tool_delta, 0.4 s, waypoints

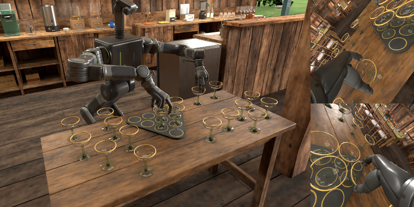R 19 556 1079, 0 100 -1, 91 0 -41, 78, tips 15 3 124, 24 96 125, 6 95 126, -11 43 56, -22 42 51. L 278 566 1408, 0 100 0, -13 0 99, 96, tips 15 13 123, 24 -106 124, 6 -106 126, -10 -40 66, -21 -39 60. Base. Camera 1423, -1 43 90, 100 2 0

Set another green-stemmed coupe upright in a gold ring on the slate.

R501499515499499500485t501531498i497483502m501485499r500500500l501500500 L500500514501499500499t500500500i500500500m500500500r500499499l500500500 B500500500
